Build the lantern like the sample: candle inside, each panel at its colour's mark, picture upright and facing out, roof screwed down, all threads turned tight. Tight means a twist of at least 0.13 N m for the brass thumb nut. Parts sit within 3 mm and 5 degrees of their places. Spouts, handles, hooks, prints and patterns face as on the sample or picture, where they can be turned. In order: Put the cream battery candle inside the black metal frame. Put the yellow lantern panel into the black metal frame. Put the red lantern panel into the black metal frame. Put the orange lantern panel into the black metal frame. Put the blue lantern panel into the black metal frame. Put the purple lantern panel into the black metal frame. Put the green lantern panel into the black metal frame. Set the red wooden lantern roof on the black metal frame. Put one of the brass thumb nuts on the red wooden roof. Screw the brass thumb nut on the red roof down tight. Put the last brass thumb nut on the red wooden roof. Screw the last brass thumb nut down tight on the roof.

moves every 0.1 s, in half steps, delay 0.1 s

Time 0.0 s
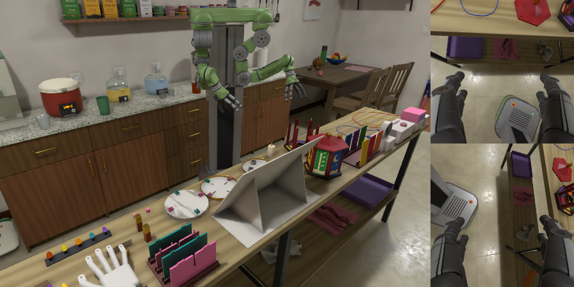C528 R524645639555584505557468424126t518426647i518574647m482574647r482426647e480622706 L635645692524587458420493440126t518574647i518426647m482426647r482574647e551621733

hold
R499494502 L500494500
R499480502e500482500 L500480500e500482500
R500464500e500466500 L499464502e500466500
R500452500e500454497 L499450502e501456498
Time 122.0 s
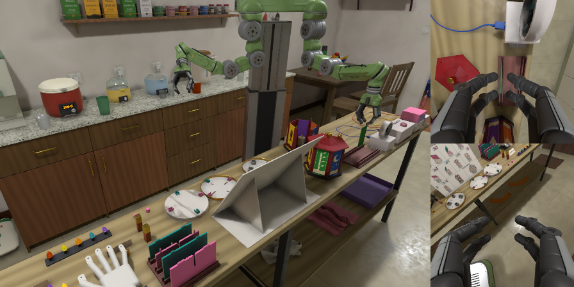C528 R456608615505571430401515508045t518470647i518530647m482530647r482470647e522593676 L694638576503600497563496422014t518515647i518485646m482485647r482515646e666585650

L499512502
L499526502
L499542502
L499552502
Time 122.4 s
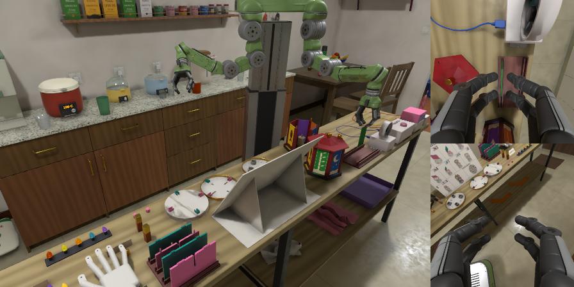C528 R456608615505571430401515508045t518470647i518530647m482530647r482470647e522593676 L694642576503600497563496422014t518515647i518485646m482485647r482515646e665586650

L499548502
L500534503
L502516501
hold
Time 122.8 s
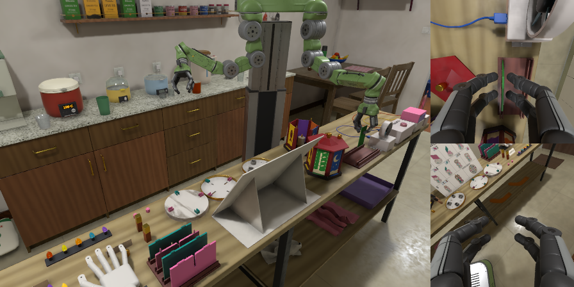C528 R456608615505571430401515508045t518470647i518530647m482530647r482470647e522593676 L693652576503600497563496422014t518515647i518485646m482485647r482515646e665590650

hold
hold
L500498503t500495500i500504500m500506499r500496500
hold
Lt500495500i500505500m500506500r500496500
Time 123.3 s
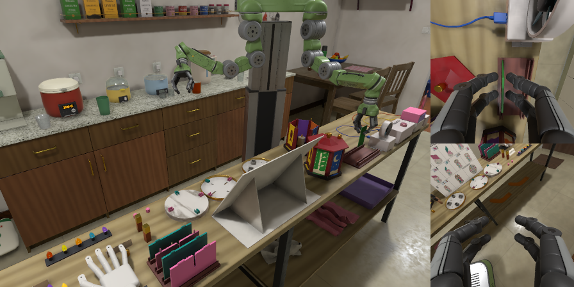C528 R456608615505571430401515508045t518470647i518530647m482530647r482470647e522593676 L693651576503600497563496422010t518512647i518486646m482487647r482513646e665590650

Lt500495500i500505500m500504500r500496500
Lt500495500i500505500m500504500r500496500
Lt500495500i500505500m500505500r500496500
Lt500500499i500501500m500501500r500495500
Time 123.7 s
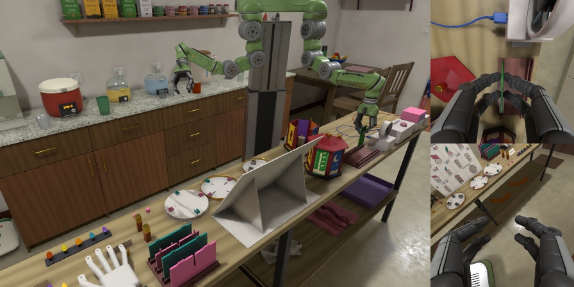C528 R456608615505571430401515508045t518470647i518530647m482530647r482470647e522593676 L693651576503600497563496422000t518508648i518491647m482492648r482508647e665590650

Lt500496498i500504498m500505498r500497499
Lt500491495i500512494m500512494r500490495
Lt500486494i500519491m500519490r500483491
L502492501t500485493i500520490m500521489r500482490
L500478503
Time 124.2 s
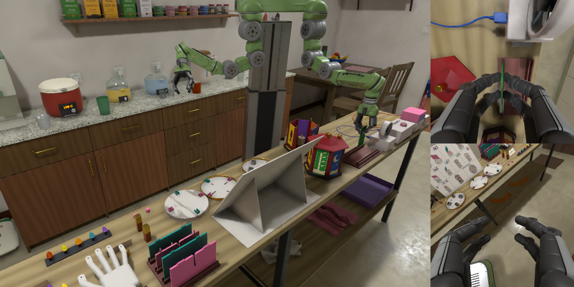C528 R456608615505571430401515508045t518470647i518530647m482530647r482470647e522593676 L693652576503600497563496422000t518506646i518493646m482493646r482507646e665590650

L500452503m500520490
L500424503
L500400503
L499388504500498500500
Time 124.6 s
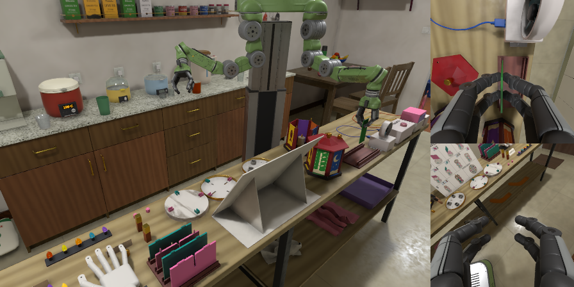C528 R456608615505571430401515508045t518470647i518530647m482530647r482470647e522593676 L694640576503600497563496422000t518506646i518493646m482493646r482507646e665586650

L489394502500490500500
L471410499500474503500
L446436496499452504500
L417460492499426504500
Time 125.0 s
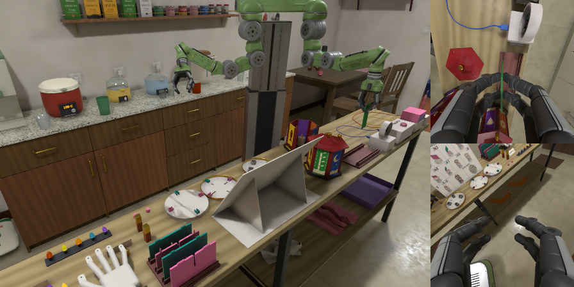C528 R456608615505571430401515508045t518470647i518530647m482530647r482470647e522593676 L687618575503600496576495436000t518506646i518493646m482493646r482507646e663573649

L398476491501410506500
L391482490501402506500e455474497
L389484489499400504500e456486493
L389486489499400504500e457492488
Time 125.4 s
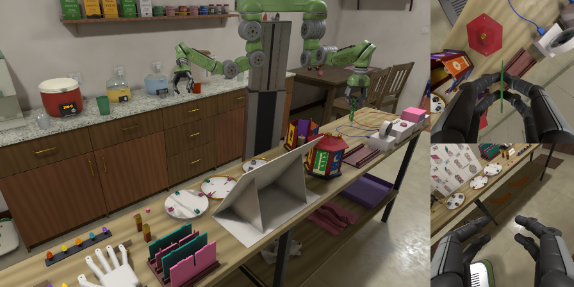C528 R455608615505571430401515508045t518470647i518530647m482530647r482470647e522593676 L665614573502600498600498498000t518506646i518493646m482493646r482507646e654568649

L392486489499400504500e459492485
L392486489501400506500e458490482
L391486490501400506500e458488480
L394484490499400504500e458488480
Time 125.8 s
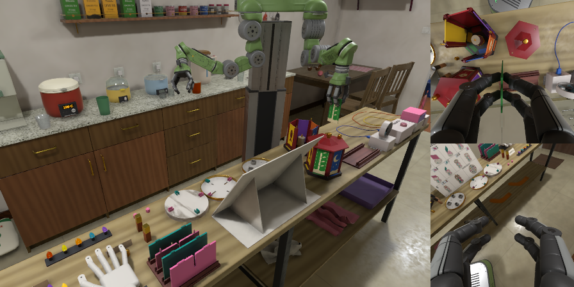C528 R456608615505571430401515508045t518470647i518530647m482530647r482470647e522593676 L641611570501600499576500565000t518506646i518493646m482493646r482507646e645566646

L404486493500410503500e460490481
L425488495500428503500e468490482
L451492496500452503500e479492488
L474496498499472502500e487496493
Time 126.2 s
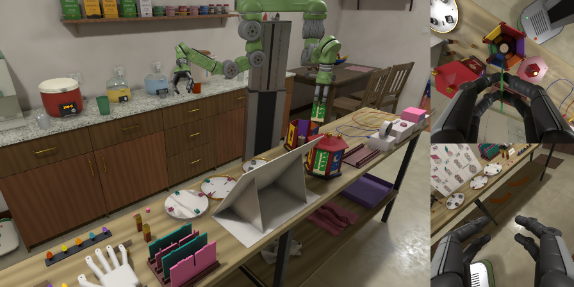C528 R455608615505571430401515508045t518470647i518530647m482530647r482470647e522593676 L625609568501600500534500594000t518506646i518493646m482493646r482507646e638564642

L492498501499486502500e495500496
L499498504
hold
hold
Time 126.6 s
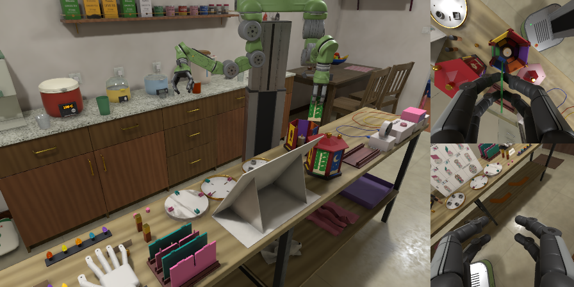C528 R456608615505571430401515508045t518470647i518530647m482530647r482470647e522593676 L623609568500600500527500596000t518506646i518493646m482493646r482507646e637564642

hold
L490500497
L477500491498500499500
L460500484498502496500
L449500478496502495500
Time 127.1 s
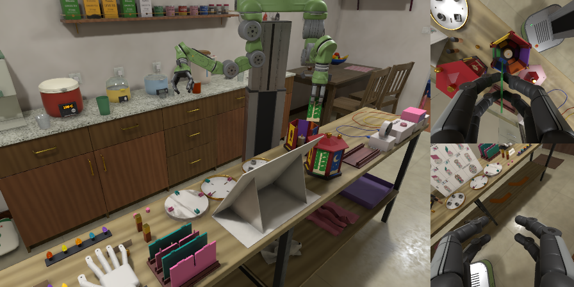C528 R456608615505571430401515508045t518470647i518530647m482530647r482470647e522593676 L621609567500600500528500596000t518506646i518493646m482493646r482507646e636563641

L446506479496502495500
L453514483
L471522492497500498500
L490526500497500498500
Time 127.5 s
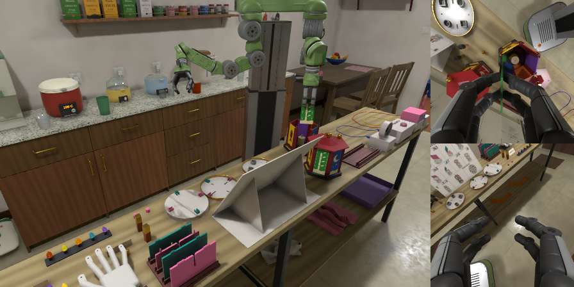C528 R455608615505571430401515508045t518470647i518530647m482530647r482470647e522593676 L610611562504600498529500596000t518506646i518493646m482493646r482507646e629562636

L502520504
L505510504
hold
hold
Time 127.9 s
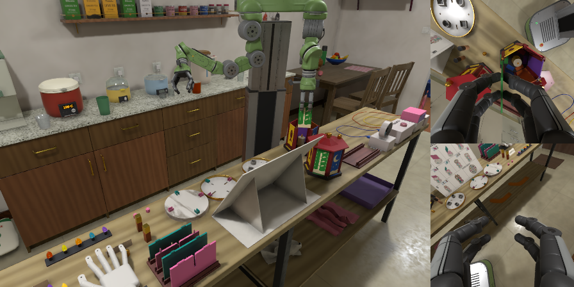C528 R456608615505571430401515508045t518470647i518530647m482530647r482470647e522593676 L609615562505600497529501596000t518506646i518493646m482493646r482507646e628564636

hold
L500502503
L500506503501502498500
L500508503
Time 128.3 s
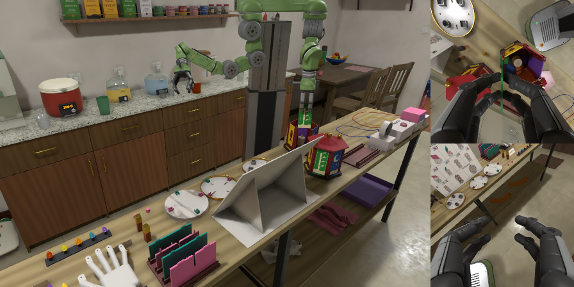C528 R455608615505571430401515508045t518470647i518530647m482530647r482470647e522593676 L608616562505600497529501596000t518506646i518493646m482493646r482507646e628565636

L500506503500500500500
L503504502500500503500
L507504500501500506500
L512506501501500508500
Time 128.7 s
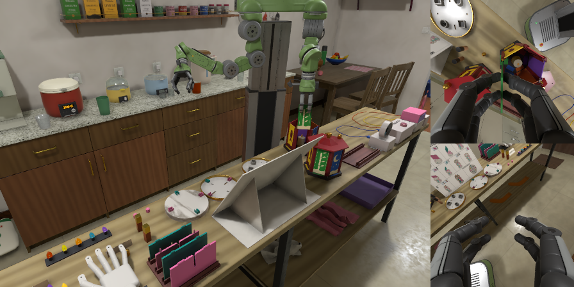C528 R455608615505571430401515508045t518470647i518530647m482530647r482470647e522593676 L608617561505600498530500596000t518506646i518493646m482493646r482507646e629565636

L513508499502500511500
L510504500
hold
L502498504
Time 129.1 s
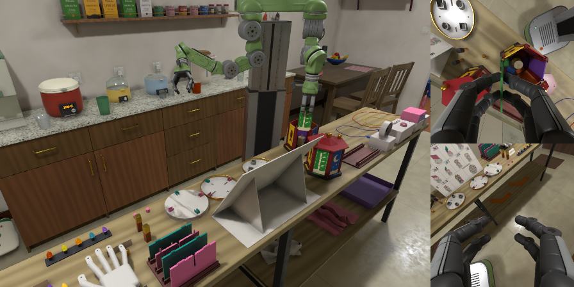C528 R456608615505571430401515508045t518470647i518530647m482530647r482470647e522593676 L610619561499600499529501596000t518506646i518493646m482493646r482507646e631566636

hold
L500500503
L502512504
Re498498499 L503528502e500522497
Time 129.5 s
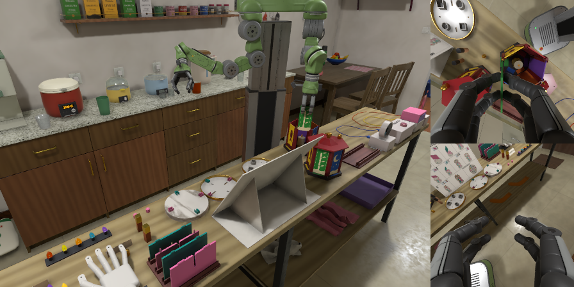C528 R455608615505571430401515508045t518470647i518530647m482530647r482470647e522593676 L610619561499600499530501596000t518506646i518493646m482493646r482507646e631566636

L503550502
L503570502
L502580504
L502580504
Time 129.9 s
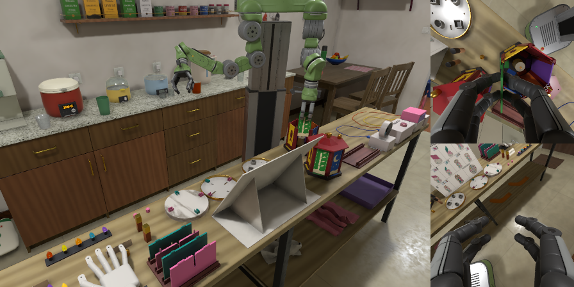C528 R456608615505571430401515508045t518470647i518530647m482530647r482470647e522593676 L610629561499600499530501596000t518506646i518493646m482493646r482507646e631572636

L502576504
L500568503
L500548503
L503528502
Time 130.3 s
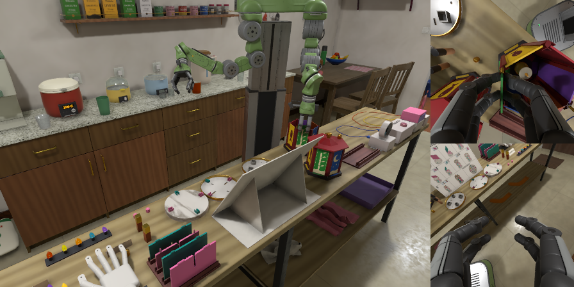C528 R455608615505571430401515508045t518470647i518530647m482530647r482470647e522593676 L610647561500600500530501596000t518506646i518493646m482493646r482507646e631580636

L503512502
hold
hold
Lt500493497i500510495m500510495r500490495
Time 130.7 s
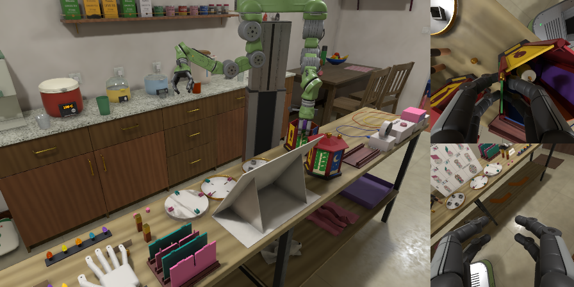C528 R455608615505571430401515508045t518470647i518530647m482530647r482470647e522593676 L610649561499600499530501596000t518506647i518492646m482493646r482507646e631581636

Lt500501500i500501500m500501500r500499500
Li500499500m500499500r500501500
Lt500501500i500499500m500499500r500501500
Lt500501500i500498500m500498500r500502500
Lt500502500i500497500m500497500r500502500
Lt500507500i500494500m500494500r500507500
Li500495500r500505500
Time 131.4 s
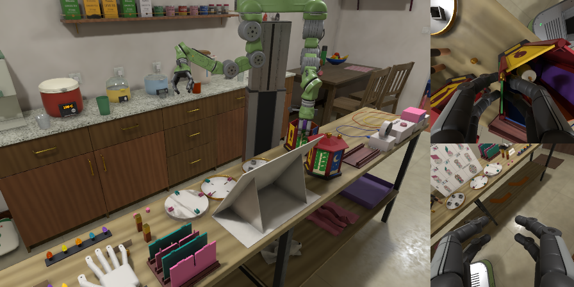C528 R455608615505571430401515508045t518470647i518530647m482530647r482470647e522593676 L610649561499600499530501596007t518511647i518488647m482489647r482511646e631581636

Li500497500
hold
hold
hold
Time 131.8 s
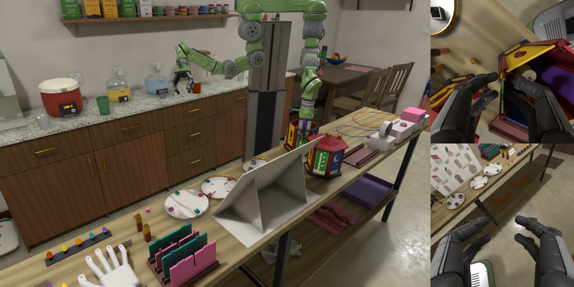C528 R455608615505571430401515508045t518470647i518530647m482530647r482470647e522593676 L610649561499600499530501596014t518515647i518485647m482485647r482515646e631581636

L500484503t500504500i500496500m500496500r500504500
L500462503t500509500i500490500m500490500r500510500
L503432502t500512500i500487500m500487500r500512500
L509410501500498500500
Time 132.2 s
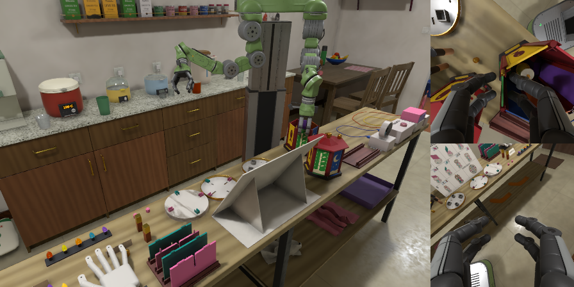C528 R456608615505571430401515508045t518470647i518530647m482530647r482470647e522593676 L610644561499600499530501596026t518522647i518479647m482480647r482521647e631579636

L528410495496488502500i500495500e514470501
L553426489491478506500e529486508
Re498504499 L586454480484466508500r500501500e544506517
Re498502499 L612474472479456512500e556520521
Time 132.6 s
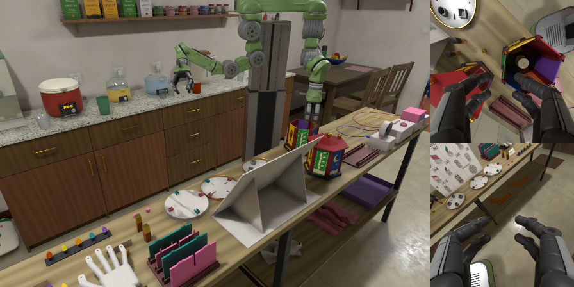C528 R455608615505571430402515508045t518470647i518530647m482530647r482470647e522592676 L617627559497600494519507598040t518528647i518472647m482472647r482527647e634574638

L624488471477452515500
L628490474477450518500
L628492486476450520500
L627490498476448522500
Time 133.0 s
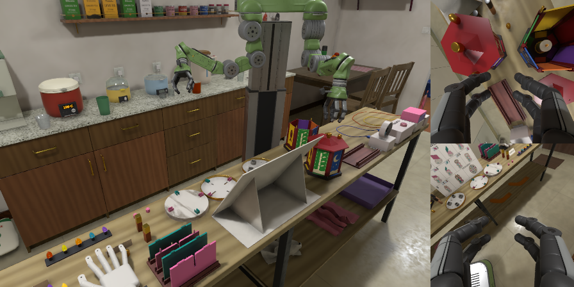C528 R456608615505571430401515508045t518470647i518530647m482530647r482470647e522593676 L643625552491597475482523596040t518528647i518472647m482472647r482528647e646579643

L626490517476448527500
L625488531478448531500
L623490545479450532500
L620490552480452535500
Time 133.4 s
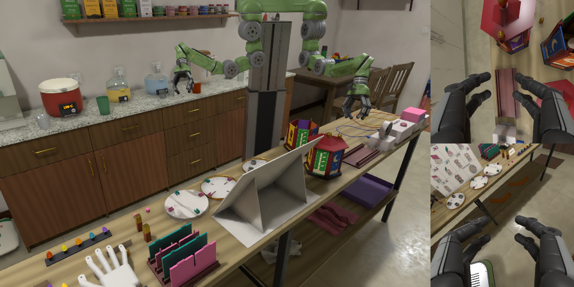C528 R455608615505571430401515508045t518470647i518530647m482530647r482470647e522593676 L669622555485588455443529577040t518528647i518472647m482472647r482528647e658585654

L616492561481456536500
L612492566482458539500
L608492573482460539500
L601494573485464538500
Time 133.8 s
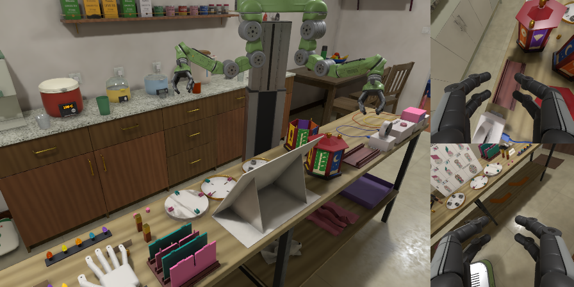C528 R456608615505571430401515508045t518470647i518530647m482530647r482470647e522593676 L693620568479576438416518550040t518528647i518472647m482472647r482528647e665590668

L584494565488472533500
L563496550491478526500
L537498531494486515500
L515500513
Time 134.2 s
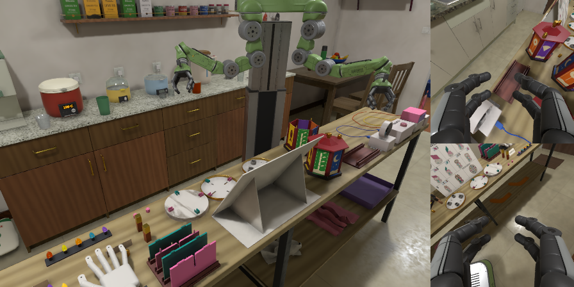C528 R456608615505571430401515508045t518470647i518530647m482530647r482470647e522593676 L709619580477565428405501532040t518528647i518472647m482472647r482528647e669592677

L504498505499500502500
hold
hold
hold
B500499501
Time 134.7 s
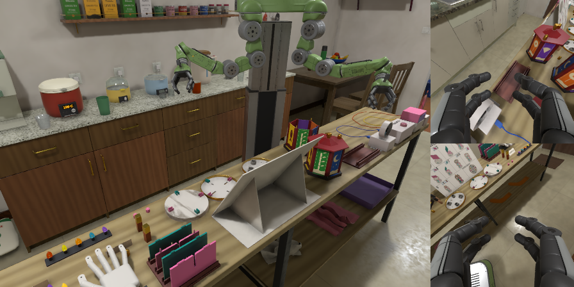C528 R456608615505571430401515508045t518470647i518530647m482530647r482470647e522593676 L710619580476564427405500531040t518528647i518472647m482472647r482528647e669592678

B500494504
B501486510
B502478515
B503471520
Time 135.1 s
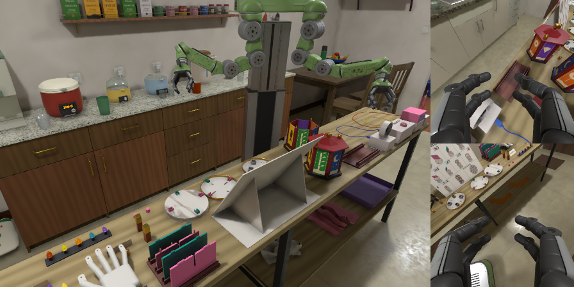C528 R455607612506571430401514506045t518470647i518530647m482530647r482470647e518593673 L710619582478564427404500529040t518528647i518472647m482472647r482528647e665592678

B503464524
B504457529
B505452532
B506447536
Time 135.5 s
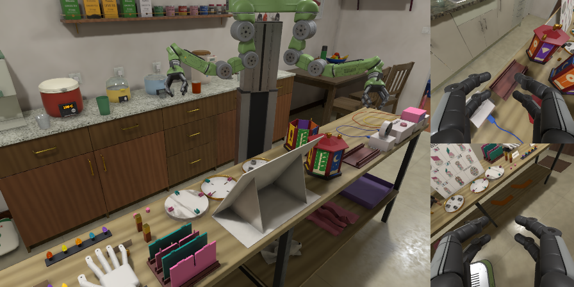C528 R446608598511571430401515499045t518470647i518530647m482530647r482470647e504593663 L703619587483564425402500522040t518528647i518472647m482472647r482528647e650592680

B507443539
B508440541
B508438542
B508436543
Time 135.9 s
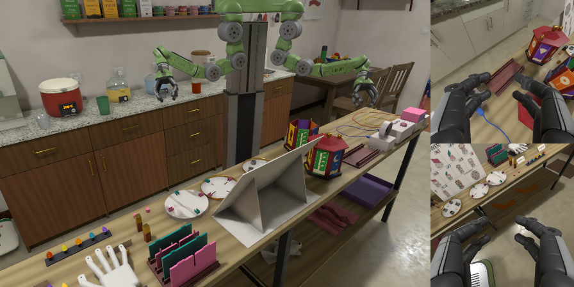C528 R438608578518571432402515489045t518470647i518530647m482530647r482470647e491593650 L694619592491564424401500512040t518528647i518472647m482472647r482528647e635592679

B508435544
B508435544
B507437544
B507439542
